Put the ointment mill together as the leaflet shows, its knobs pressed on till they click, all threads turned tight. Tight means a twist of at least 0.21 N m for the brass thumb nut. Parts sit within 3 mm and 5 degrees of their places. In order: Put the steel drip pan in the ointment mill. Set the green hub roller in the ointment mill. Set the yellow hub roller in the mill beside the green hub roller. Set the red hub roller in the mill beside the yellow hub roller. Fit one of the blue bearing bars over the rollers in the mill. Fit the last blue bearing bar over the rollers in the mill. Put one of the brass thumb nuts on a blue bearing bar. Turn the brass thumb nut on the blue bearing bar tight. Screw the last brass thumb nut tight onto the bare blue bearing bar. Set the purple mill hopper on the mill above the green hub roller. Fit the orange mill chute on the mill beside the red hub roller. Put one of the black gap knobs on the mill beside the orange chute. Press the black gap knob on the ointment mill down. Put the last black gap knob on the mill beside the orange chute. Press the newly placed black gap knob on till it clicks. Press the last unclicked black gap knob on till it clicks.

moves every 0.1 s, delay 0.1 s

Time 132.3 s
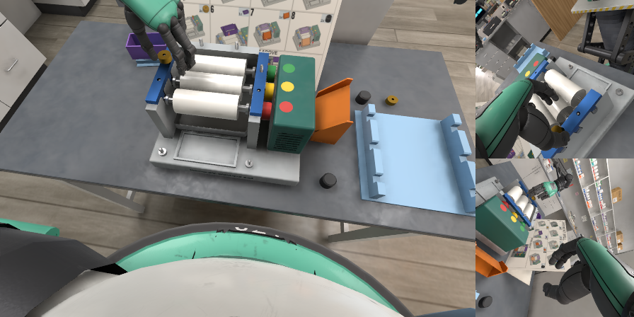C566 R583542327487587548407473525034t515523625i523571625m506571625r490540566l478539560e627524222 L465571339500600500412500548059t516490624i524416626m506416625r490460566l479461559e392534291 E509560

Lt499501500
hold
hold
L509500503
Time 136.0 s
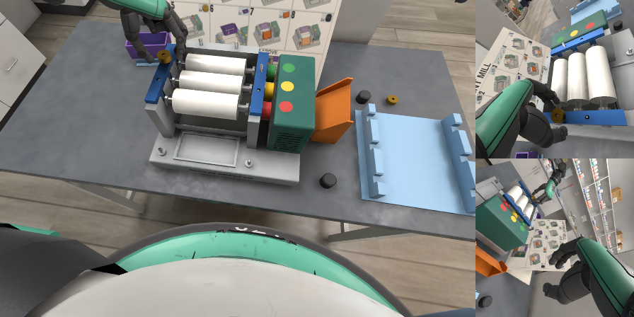C566 R583542327487587548407473525034t515523625i523571625m506571625r490540566l478539560e627524222 L461573343499600500409499459044t515482624i524423626m506424625r490460566l479461560e380531274 E509560

L500500500500470500500t500499500m499500500
L500500499501470500500t500495500i500503500m500502500l500500499
L500500500500470500500t500498500i500501500m500501500l501500500
L500500500500470500500t500495500i500503500m500503500l500500499e502498503
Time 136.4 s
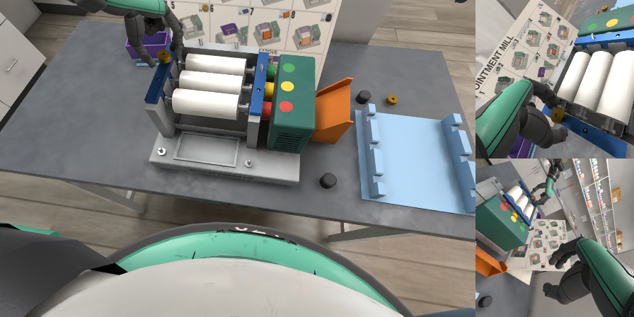C566 R583542327487587548407473525034t515523625i523571625m506571625r490540566l478539560e627524222 L461573343500600500433500425040t515480624i524426626m506425625r490460566l479461559e378530272 E509560

L500500500500470501500t500501500i500501500m501500500l500500501
L500500500500470501500t500501500m500501500l500500501
L500500500500471500500t500501500l501500500
L500500500500471500500
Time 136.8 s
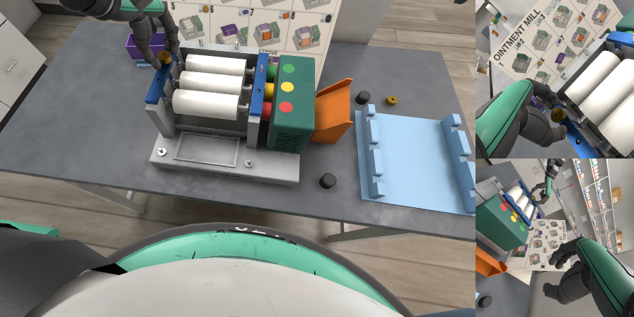C566 R583542327487587548407473525034t515523625i523571625m506571625r490540566l478539560e627524222 L461573343500600500470500405038t515480624i524427626m506426625r490460566l479461560e380530275 E509560

L500500500500470501500t500499500i500501500m500501500
L500500500500470501500t500496500i500503500m500502500l500500499e513502522
L500499500500470500500t500498500i500501500l499500500
L500499501500471500500t500494499i500503499m500503499
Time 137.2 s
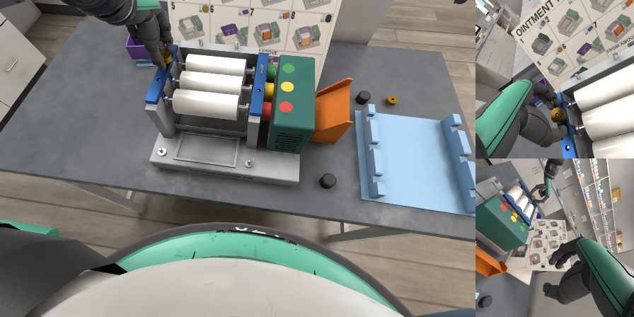C566 R583542327487587548407473525034t515523625i523571625m506571625r490540566l478539560e627524222 L461573343500600500511500401035t515478624i524429626m506428625r490460566l479461559e386532283 E509560

L500500500500471501500t500501500i500501500m500499500
L500500500500471501500t500501500m500500501l501500500
L500500500500472501500t500500501i500501501m500502501
L500500500500482500500t500493500i500505500m500508500
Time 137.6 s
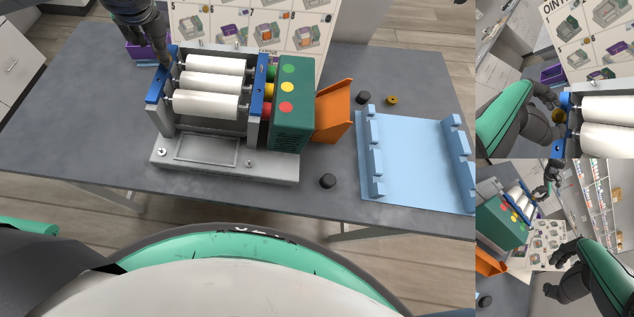C566 R583542327487587548407473525034t515523625i523571625m506571625r490540566l478539560e627524222 L461573343500600500550500413033t515477624i524430625m506428626r490460566l479461560e394534293 E509560

L500500500t500490500i500506500m500506500
L500500500499499500500t500495500i500507500m500506500
Lt500499500i500503500m500502500
Lt501485495i499507497m500507497r500500499l500500499
